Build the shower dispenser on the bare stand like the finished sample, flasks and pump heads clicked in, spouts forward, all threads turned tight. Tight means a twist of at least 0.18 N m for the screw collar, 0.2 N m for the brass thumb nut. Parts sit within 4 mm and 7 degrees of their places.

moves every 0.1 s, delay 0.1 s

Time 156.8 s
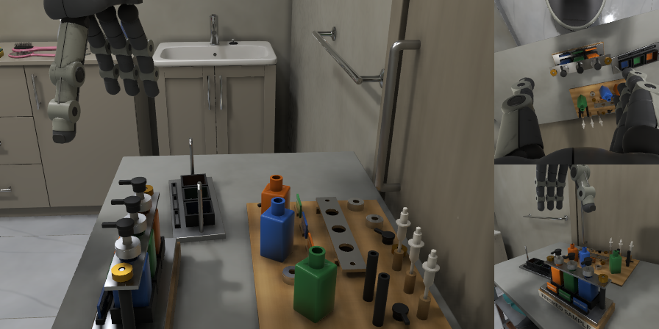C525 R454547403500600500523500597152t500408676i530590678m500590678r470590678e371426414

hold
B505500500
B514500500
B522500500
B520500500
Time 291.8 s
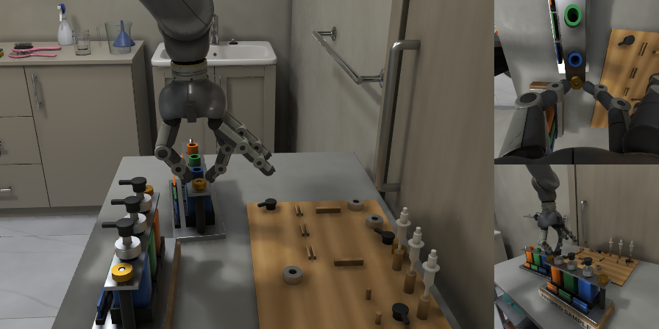C525 R479597454503600504599496516022t500477676i530624657m500521678r470624658e411459425

R501500499501449499500
R500500500501449499500
R500500500500449498500
R499501500500449498500
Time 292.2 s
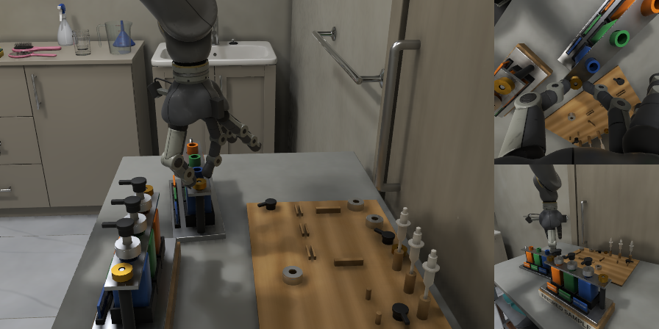C525 R479597454502600506558494581022t500477676i530624657m500521678r470625657e414460416

R499500500500449499500
R500500500500448499500
R500500500501447498500
R500500500501447498500
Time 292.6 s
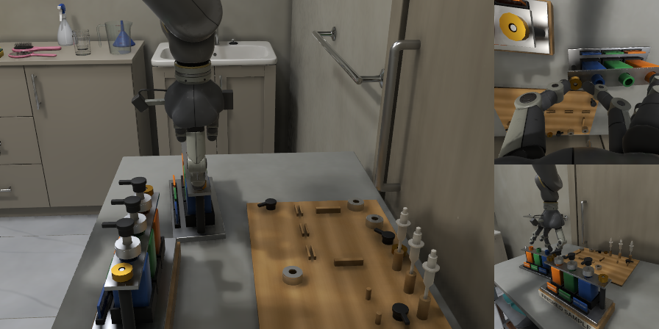C525 R479597454499600507481493598022t500477676i530625657m500521678r470625657e417462409

R500500499500446498500
R501501500500446498500
R500501500500461499500
R500500500500484500500
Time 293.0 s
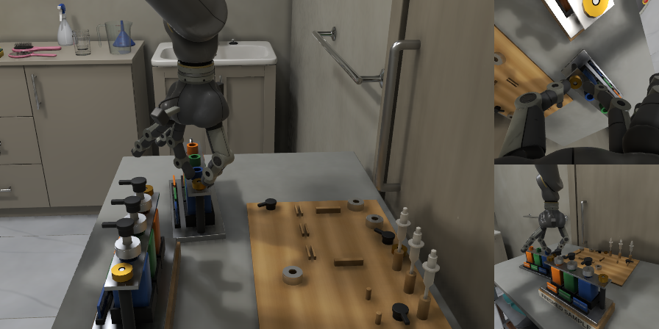C525 R479597453497600506416494555022t500477676i530625657m500521678r470625657e421465402

R500499500500497500500
hold
Rt500501500m500499500
R500503500t500502499i500500501m500496499
R500507500t500506498i500495504m500490497r500495504
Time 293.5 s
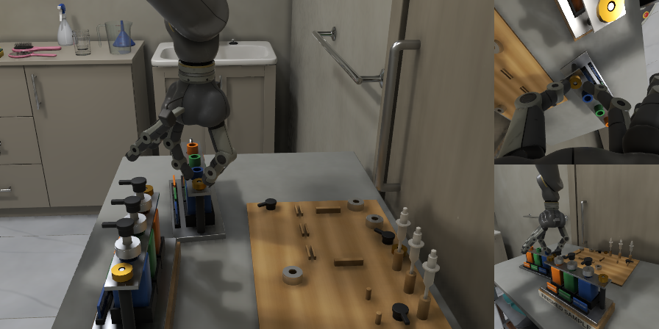C525 R479597453496600505413494548022t500477676i530625657m500521678r470625657e421466401

R500506500500514500500t500503499i500499501m500496498r500499501
R499504500500536501500t500504499i500498502m500495498r500496503
R499504500500550502500t500503500i500501499r500495504
R499503501500554503500i500499500r500493505
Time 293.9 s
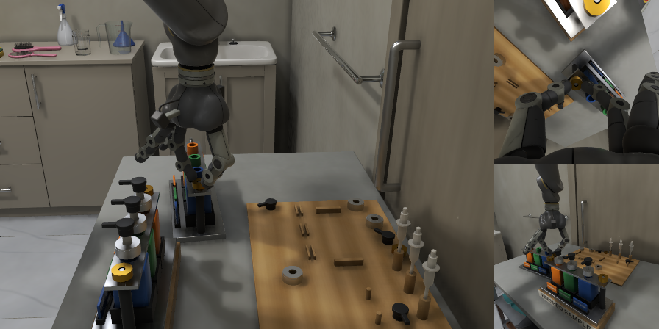C525 R479598453498600506428494569016t500479675i530620661m500518677r470622659e421465403

R498503501500554503500i500498501r500495504
R498503501500554502500i500496503r500496503
R499503501500554502500i500495504
R499504501500553502500
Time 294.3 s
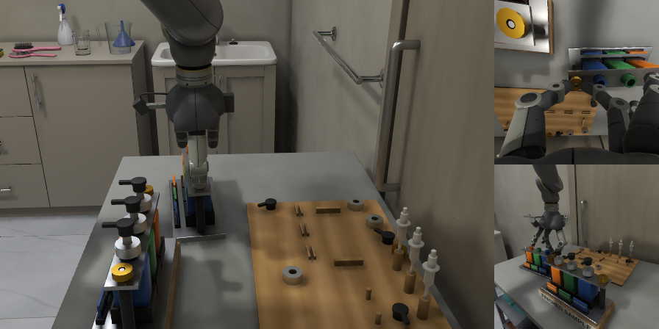C525 R479598453500600507501493600016t500479675i530618662m500518677r470616664e418462410

R499504501500553502500
R499503501500554502500
R499504501500554502500
R499504501500553502500
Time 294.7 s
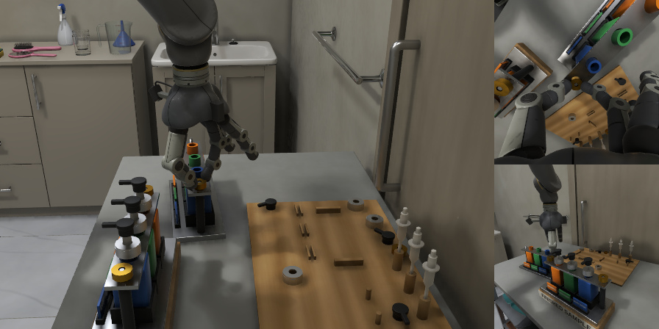C525 R479598453502600505573495568015t500479675i530614665m500518677r470614665e415460418

R499503501500553502500
R499504501500554502500
R499504501500554502500
R499503501500554502500
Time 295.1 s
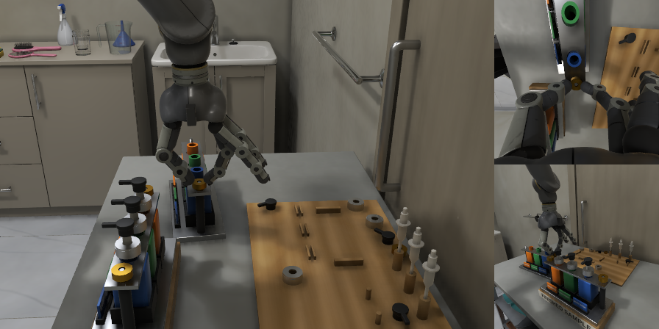C525 R479598453503600503600497493015t500479675i530614665m500518677r470614665e412459426

R499503501500554502500
R499504501500555502500
R500504500500556502500
R500503500499556502500
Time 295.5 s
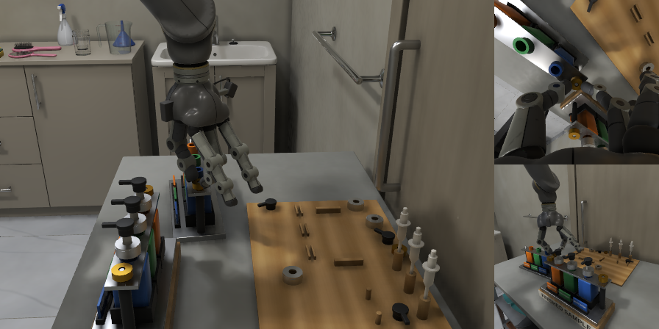C525 R479598453502600501563500422015t500479675i530614665m500518677r470614665e411459433

R499503500499554502500
R499504500500537501500
R499503500500515501500
hold
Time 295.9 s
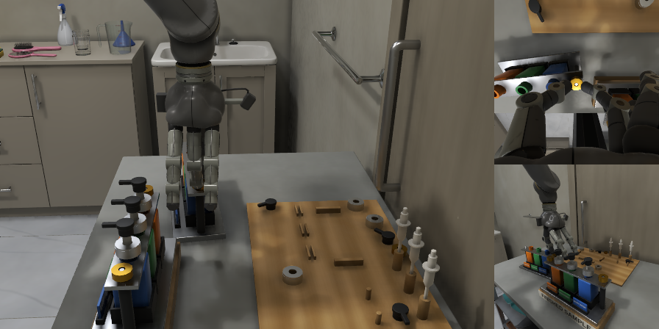C525 R479598453500600500495500400015t500479675i530614665m500518677r470614665e410460439

hold
R499499500500492500500t500502500m500497500
R500496500500482499500t500501500m500499500
R500497500500468499500t500499500m500501500
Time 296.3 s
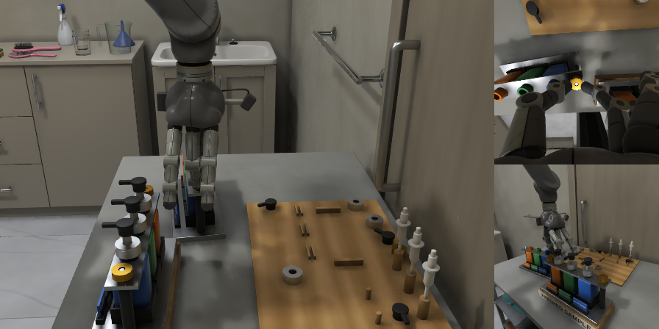C525 R479598453499600500497500400015t500480675i530614665m500518677r470614665e410460439

R500499500500454498500t500498500
R500500499500448498500t500497500i500505496m500503500r500505497
R500499499501448498500i500507494m500503501r500507495
R500499500501448499500t500498500i500508493r500507494
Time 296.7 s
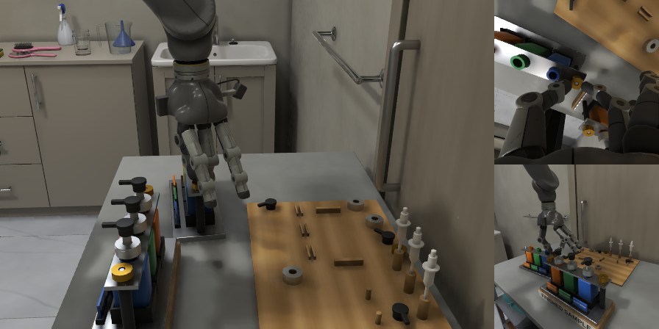C525 R479597453502600500557499418017t500478675i530615665m500519677r470616664e410459434

R500500500500448499500i500506495m500502501r500504496
R500500500500448498500i500504497r500505496
R500500500500448498500i500503498r500505496
R500500500501448498500
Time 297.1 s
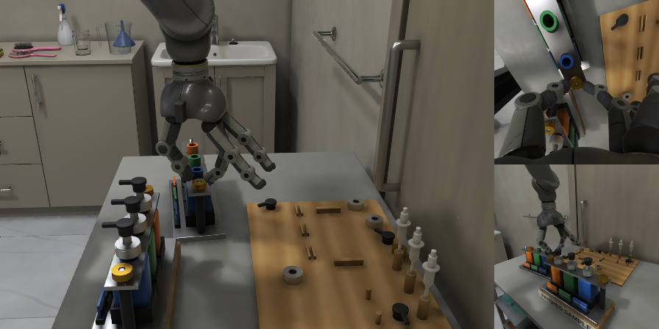C525 R479597453503600503599497484021t500477675i530623658m500521678r470619662e411458427

R500500500501448499500r500504496
R500500500500448499500r500502498
R500500500500448498500
R500500500501448498500
